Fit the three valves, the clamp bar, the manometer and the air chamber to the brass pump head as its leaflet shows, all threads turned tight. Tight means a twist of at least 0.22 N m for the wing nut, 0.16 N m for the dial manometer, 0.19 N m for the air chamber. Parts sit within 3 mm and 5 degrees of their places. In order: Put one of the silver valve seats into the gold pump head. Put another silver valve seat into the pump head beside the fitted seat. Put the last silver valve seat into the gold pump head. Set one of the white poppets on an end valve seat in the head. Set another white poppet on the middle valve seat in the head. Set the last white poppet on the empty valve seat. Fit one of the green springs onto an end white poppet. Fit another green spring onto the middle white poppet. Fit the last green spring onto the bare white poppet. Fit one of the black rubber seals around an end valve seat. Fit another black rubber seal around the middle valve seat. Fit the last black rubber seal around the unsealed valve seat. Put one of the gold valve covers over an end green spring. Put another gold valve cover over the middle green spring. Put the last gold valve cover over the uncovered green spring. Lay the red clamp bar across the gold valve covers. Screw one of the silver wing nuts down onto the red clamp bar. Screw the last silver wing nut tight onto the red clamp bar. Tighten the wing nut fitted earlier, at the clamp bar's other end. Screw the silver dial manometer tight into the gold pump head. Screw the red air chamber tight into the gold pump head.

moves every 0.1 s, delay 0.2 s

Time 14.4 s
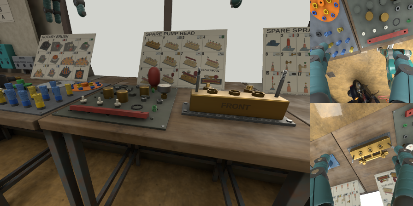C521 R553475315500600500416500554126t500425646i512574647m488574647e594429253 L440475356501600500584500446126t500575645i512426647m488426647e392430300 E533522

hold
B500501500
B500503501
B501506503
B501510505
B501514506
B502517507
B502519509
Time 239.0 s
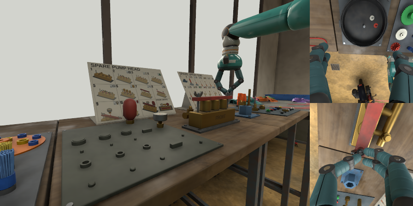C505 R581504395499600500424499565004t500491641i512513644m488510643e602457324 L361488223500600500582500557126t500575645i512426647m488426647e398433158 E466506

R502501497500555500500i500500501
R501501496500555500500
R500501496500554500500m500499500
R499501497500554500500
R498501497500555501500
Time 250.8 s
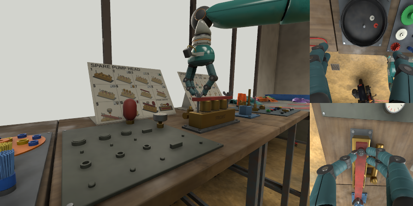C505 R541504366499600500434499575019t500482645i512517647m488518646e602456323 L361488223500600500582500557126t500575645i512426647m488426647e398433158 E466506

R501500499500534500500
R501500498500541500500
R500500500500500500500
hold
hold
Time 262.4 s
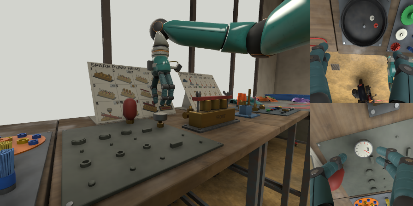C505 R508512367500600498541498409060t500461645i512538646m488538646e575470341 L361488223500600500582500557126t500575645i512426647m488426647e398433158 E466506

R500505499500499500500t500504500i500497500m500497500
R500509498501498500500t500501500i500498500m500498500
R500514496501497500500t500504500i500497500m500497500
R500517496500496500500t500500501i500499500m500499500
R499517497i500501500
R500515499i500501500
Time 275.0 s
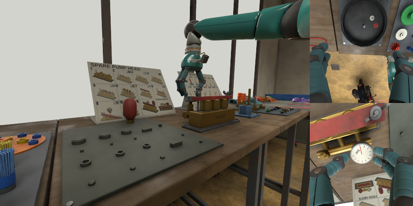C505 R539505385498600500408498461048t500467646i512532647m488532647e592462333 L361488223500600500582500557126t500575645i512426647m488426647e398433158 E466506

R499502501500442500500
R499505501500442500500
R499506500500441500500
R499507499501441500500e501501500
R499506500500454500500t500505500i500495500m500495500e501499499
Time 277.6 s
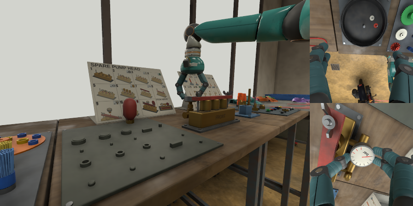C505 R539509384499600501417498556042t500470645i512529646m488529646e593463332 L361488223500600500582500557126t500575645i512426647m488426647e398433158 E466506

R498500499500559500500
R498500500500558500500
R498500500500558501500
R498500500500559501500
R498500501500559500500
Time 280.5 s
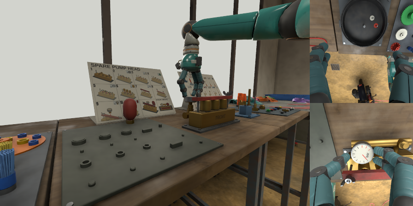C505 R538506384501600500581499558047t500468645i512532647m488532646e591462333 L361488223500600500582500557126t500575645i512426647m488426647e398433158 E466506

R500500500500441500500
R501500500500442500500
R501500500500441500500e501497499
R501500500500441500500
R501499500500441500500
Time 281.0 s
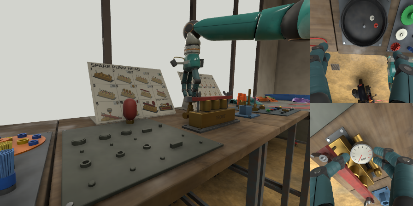C505 R539506384499600501477498597048t500467645i512532647m488532646e592463333 L361488223500600500582500557126t500575645i512426647m488426647e398433158 E466506

R500500501500441500500
R500501501500441500500
R500500501500441500500
R501500501500441500500
R500500501500441500500e498499501
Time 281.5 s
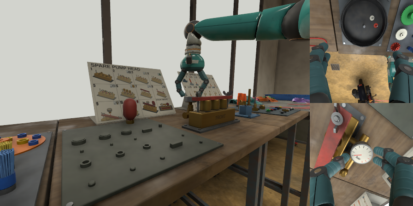C505 R539506384498600501403498524048t500467645i512532647m488532646e592463332 L361488223500600500582500557126t500575645i512426647m488426647e398433158 E466506

R500500501500441500500
R499500500501441500500
R499500500501441500500
R499500501500441500500
R499503501500442499500
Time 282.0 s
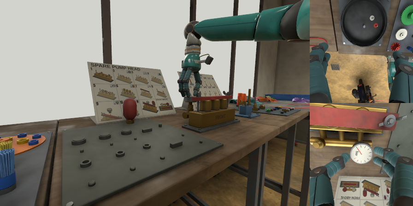C505 R539506384498600499433498425048t500467645i512532647m488532646e592463333 L361488223500600500582500557126t500575645i512426647m488426647e398433158 E466506

R500506500500442499500
R500507499500441500500e500499500
R499506500500445501500t500504500i500496500m500496500
R499504500500466500500t500505500i500495500m500495500
R500502500500487500500i500495500m500499500
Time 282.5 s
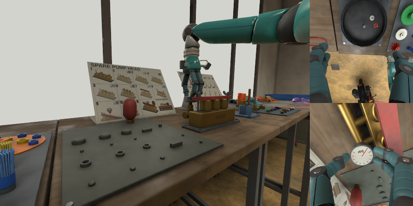C505 R538508385500600498534499406048t500467645i512532647m488532646e591465334 L361488223500600500582500557126t500575645i512426647m488426647e398433158 E466506

Rt500503499i500497499m500498499
Rt500511497i500492498m500492498
Rt500518495i500486497m500486497
R500500500500504500500t500520494i500484496m500485497
R500500500500524500500i500484496m500484497
R501500500500546500500t500520494i500484496
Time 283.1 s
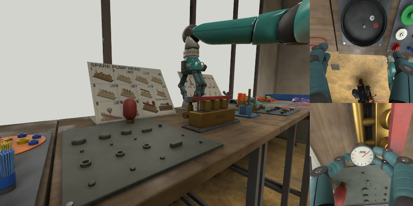C505 R538509385500600498553499415043t500470645i512530646m488530646e591465334 L361488223500600500582500557126t500575645i512426647m488426647e398433158 E466506

R501500500500557500500
R501500500500558500500m500485496
R501500500500558500500
R501500499500559500500e502495498
R500500499500559500500
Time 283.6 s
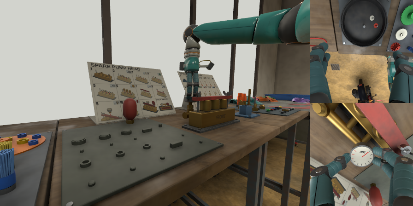C505 R538509385499600499489498401042t500471645i512529646m488529646e591465333 L361488223500600500582500557126t500575645i512426647m488426647e398433158 E466506

R500500499500559500500
R500500499500559500500
R500500499499559500500
R500500499499559500500
R500500499500559500500
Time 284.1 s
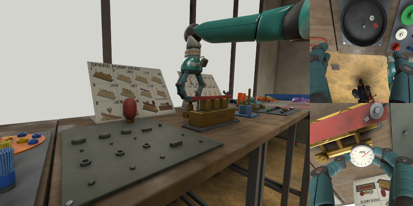C505 R539509384498600500404498474042t500471645i512529646m488529646e592463332 L361487223500600500582500557126t500575645i512426647m488426647e398433158 E466506

R499500499500559500500e501497499
R499500499500559500500
R499500499500559500500
R499500499500559500500
R498500499500559500500
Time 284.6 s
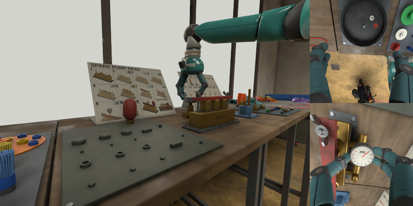C505 R539509384499600501424498565042t500471645i512529646m488529646e593463332 L361488223500600500582500557126t500575645i512426647m488426647e398433158 E466506

R498500500500558500500e498496500
R498500500500558501500
R499500500500559501500
R499500501500559500500
R499500501500559500500
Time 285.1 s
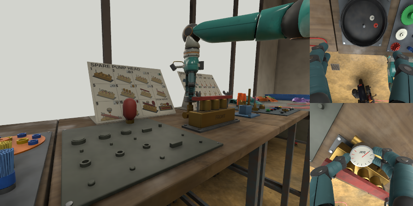C505 R538509384500600501532499595042t500471645i512529646m488529646e592462332 L361488223500600500582500557126t500575645i512426647m488426647e398433158 E466506

R499500501500559500500
R499500501500559500500
R499500501500559500500
R499500501500555500500
R500500501500535500500
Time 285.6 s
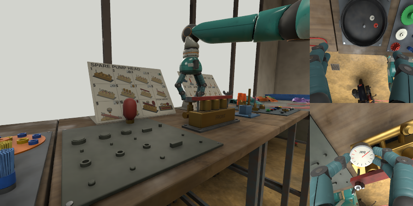C505 R538509384501600500599499516042t500471645i512529646m488529646e591463333 L361488223500600500582500557126t500575645i512426647m488426647e398433158 E466506

hold
hold
hold
Rt500510497i500492498m500492498
Rt500501500i500499500m500499500
Rt500498500i500501500m500501500
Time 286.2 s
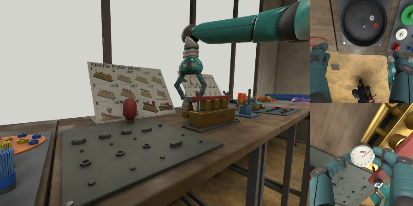C505 R538509384501600499593499464044t500470645i512531647m488530646e591463333 L361488223500600500582500557126t500575645i512426647m488426647e398433158 E466506

Rt500498500i500502500m500502500
hold
R500500500500501500500
R500499500500489500500
R500496499500469500500e501497499
R500494499500454500500e500494499
R500493499500449500500e500495499
R500495499500449500500t500499500e501499499
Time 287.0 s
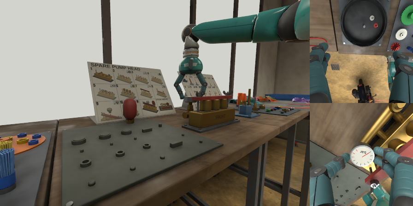C505 R538508384501600499599499484047t500468645i512532647m488532646e591463333 L361488223500600500582500557126t500575645i512426647m488426647e398433158 E466506

R500497500500449500500
R501499500500448500500
R501501499500448500500
R501500499500449500500
R500500500500449500500
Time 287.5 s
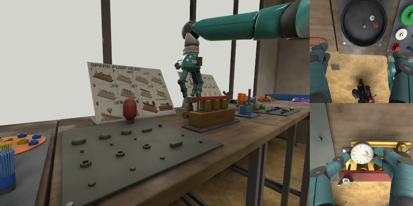C505 R538506384501600501571499571048t500467645i512532647m488532646e591462333 L361488223500600500582500557126t500575645i512426647m488426647e398433158 E466506

R500501500500449500500
R501504500500448500500
R501507500500448500500
R501507500500449500500
R500505500500460500500t500505500i500495500m500495500e501498499
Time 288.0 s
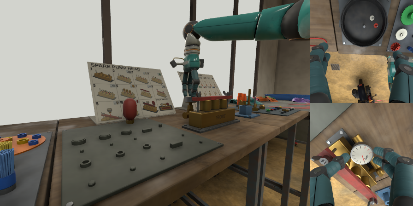C505 R539507384500600501484499599048t500467645i512532647m488532646e592463332 L361488223500600500582500557126t500575645i512426647m488426647e398433158 E466506

R500503500500480500500
Ri500495500m500501500
R500500500t500504499i500498499m500498499
Rt500511497i500492498m500491498
Rt500518494i500486496m500484496
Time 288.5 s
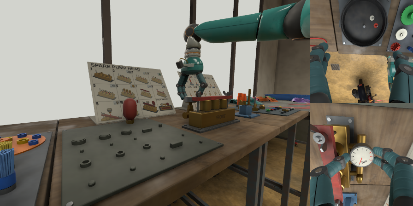C505 R539509384499600501434498575045t500469646i512530647m488532647e593462332 L361488223500600500582500557126t500575645i512426647m488426647e398433158 E466506

R500500500500512500500t500519494i500485496m500484496
R500500500500533500500t500520494i500484496m500484496
R499500500500549500500
R499500500500554500500
R499500500500555500500
R500500500500555500500
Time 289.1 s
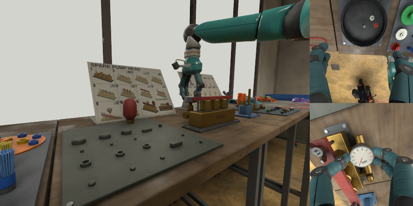C505 R538509384499600501471499596042t500471645i512529646m488530646e593463332 L361488223500600500582500557126t500575645i512426647m488426647e398433158 E466506

R500500500500554500500
R499500500500554500500e498498501
R499500500500549500500
R500500500500538500500
R500500500500530500500
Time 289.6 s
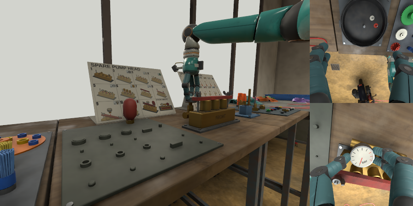C505 R538510384501600501565499576042t500471645i512529646m488530646e592463333 L361488223500600500582500557126t500575645i512426647m488426647e398433158 E466506

R500500500500527500500
R500500500500527500500
R500500500500527500500
R500500500500522500500
hold
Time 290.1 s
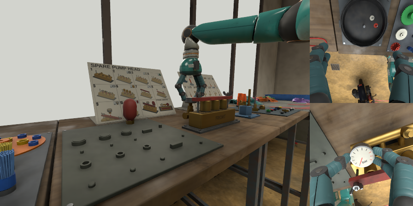C505 R538510384501600500596499527042t500471645i512529646m488530646e591464333 L361488223500600500582500557126t500575645i512426647m488426647e398433158 E466506

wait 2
Rt500510498i500492499m500492499
Rt500501500i500499500m500499500
Rt500498500i500501500m500501500
Ri500502500m500502500
hold
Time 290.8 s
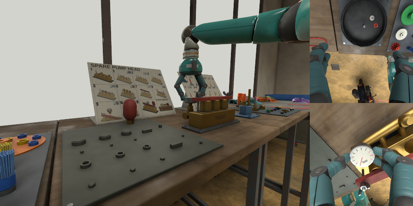C505 R538510384501600500600499509044t500470645i512530647m488530646e591464333 L361488223500600500582500557126t500575645i512426647m488426647e398433158 E466506

hold
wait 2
R499491500500497500500
R498483500500491500500
R492479499500477500500m500499500
R486481499500463500500t500499500e488497506
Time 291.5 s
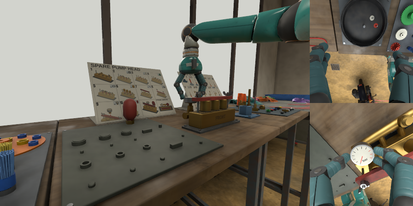C505 R538509384501600500600499510047t500469645i512532646m488532646e591464333 L361488223500600500582500557126t500575645i512426647m488426647e398433158 E466506

R481485499500455500500e487498506
R480489499500454500500t500495500i500504500m500504500
R480493499500454500500t500490500i500509500m500510500
R480495498500454500500i500509500
R480496498500454500500
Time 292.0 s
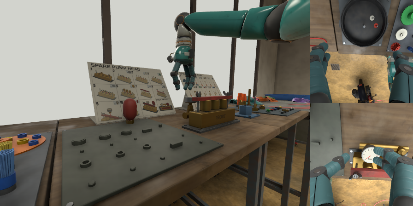C505 R530499384501600501567499574050t500466645i512533646m488533646e585462336 L361488223500600500582500557126t500575645i512426647m488426647e398433158 E466506

R481497499500454500500
R482498499500454500500
R482499499500454500500e486499505
R482499498500454500500e487496504
R482499498500455500500e488495503
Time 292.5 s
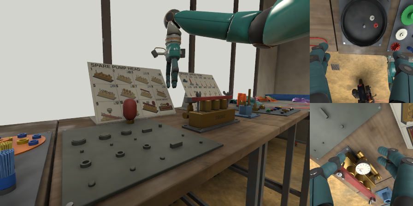C505 R520497383500600501497499600066t500459645i512541646m488541646e577464340 L361488223500600500582500557126t500575645i512426647m488426647e398433158 E466506

R482499499500454500500e489496502
R483499499500454500500
R483500498500454500500
R483501499500455500500
R482500499500454500500e486496502
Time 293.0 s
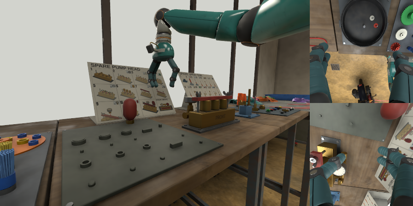C505 R510497382499600501417499556066t500458645i512541646m488541646e570463342 L361488223500600500582500557126t500575645i512426647m488426647e398433158 E466506

R482500499500454500500e487492501
R482500498500454500500
R482500499500454500500
R481500499500454500500
R481501498500454500500
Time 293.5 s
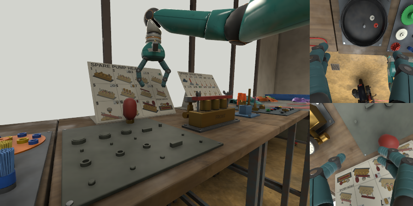C505 R500496381498600500403498475066t500458645i512541646m488541646e562461343 L361488223500600500582500557126t500575645i512426647m488426647e398433158 E466506

R480501498500454500500
R479501499500454500500e481499500
R477502498500454500500e479498500
R475503498500455500500e477500500
R475506498500461500500e477502499
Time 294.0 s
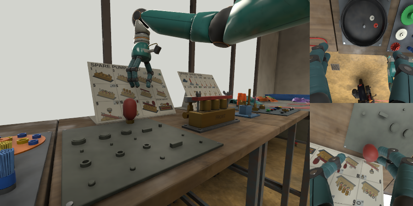C505 R489497380499600499455498411066t500458645i512541646m488541646e552462344 L361488223500600500582500557126t500575645i512426647m488426647e398433158 E466506

R477507498500470500500
R486509499501483501500
R495510500501494501500
R500507500500499500500
hold
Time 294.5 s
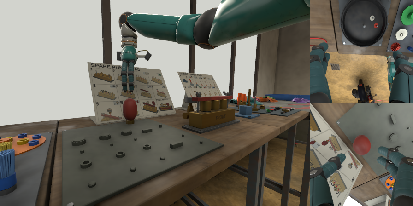C505 R479501379499600499507499400066t500458645i512541646m488541646e541464344 L361488223500600500582500557126t500575645i512426647m488426647e398433158 E466506

hold
hold
R500505500t500501500
R500510500t500504500i500497500m500497500
R500516500t500501500i500498500m500498500
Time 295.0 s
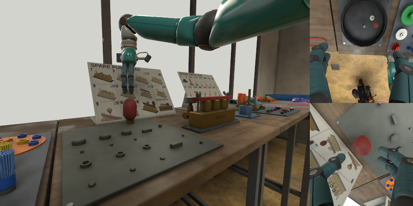C505 R479502379499600499508499400066t500458645i512541646m488541646e541465344 L361488223500600500582500557126t500575645i512426647m488426647e398433158 E466506

R499519500t500503500i500497500m500497500
R499522500t500499500i500499500m500499500
R500522499
R500519499i500501500
R500514500
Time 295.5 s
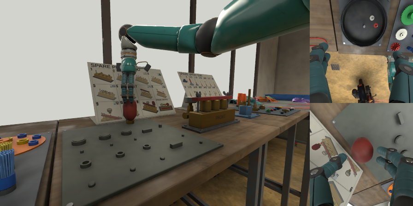C505 R478512379500600499507499400061t500461645i512539647m488539646e542469344 L361488223500600500582500557126t500575645i512426647m488426647e398433158 E466506

R500510500
R500506500
hold
R500501500
Rt500504500i500496500m500496500
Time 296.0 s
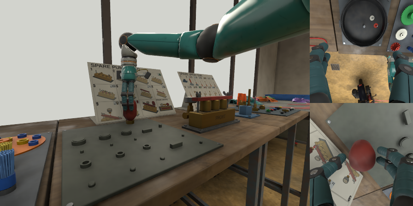C505 R478518379499600499507499400062t500460645i512539646m488539646e544473345 L361488223500600500582500557126t500575645i512426647m488426647e398433158 E466506

Rt500505500i500495500m500495500
Rm500495500
Rt500505500i500495500m500495500
Rt500504500i500495500m500495500
Rt500504500i500495500m500495500
Rt500504500i500495500m500495500
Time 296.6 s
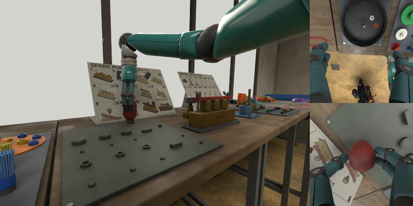C505 R478518379499600499507499400051t500465645i512534647m488533646e544473345 L361488223500600500582500557126t500575645i512426647m488426647e398433158 E466506

Rt500501500i500499500m500501500
Rt500507499i500494499m500495499
R500500501t500516496i500488497m500488497
Rt500522493i500483495m500482495
Ri500483496m500483496
Rt500521494i500482496m500482496
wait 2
R500493500
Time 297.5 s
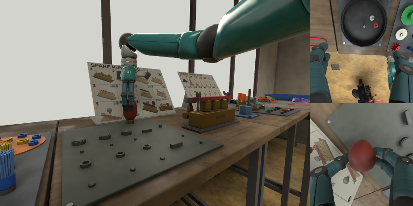C505 R478518379500600499507499400043t500470645i512531646m488530646e544473345 L361488223500600500582500557126t500575645i512426647m488426647e398433158 E466506

R501485500
R504475501
R509467502e504483499
R519464505e514480498
R530465508
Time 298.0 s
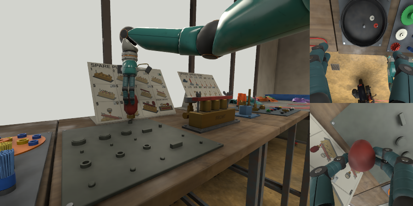C505 R480511379500600499507499400043t500470645i512530646m488529646e544470344 L361488223500600500582500557126t500575645i512426647m488426647e398433158 E466506

R541471511500500500500
R546474513e533486496
R550482514e534486495
R551486514e533487494
R551490514
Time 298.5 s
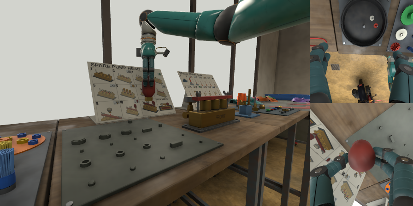C505 R499495385499600499507499400043t500470645i512530646m488529646e555461344 L361487223500600500582500557126t500575645i512426647m488426647e398433158 E466506

R552490514
R553493515
R553495515
R552497514
R552498514
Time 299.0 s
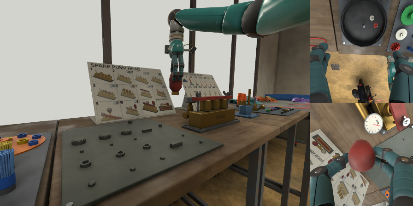C505 R527491393499600499507499400043t500470645i512530646m488529646e572458340 L361488223500600500582500557126t500575645i512426647m488426647e398433158 E466506

R548499513
R542501512500501500500
R532507509
R522512506
R511511503500500499500e506500496
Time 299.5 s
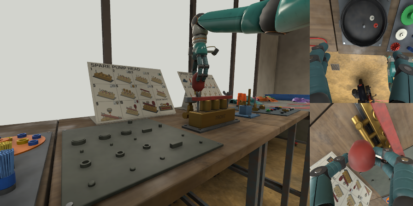C505 R552491400498600499507499400043t500470645i512530646m488529646e581457337 L361488223500600500582500557126t500575645i512426647m488426647e398433158 E466506

R504508501
R500503500
hold
hold
R500499500
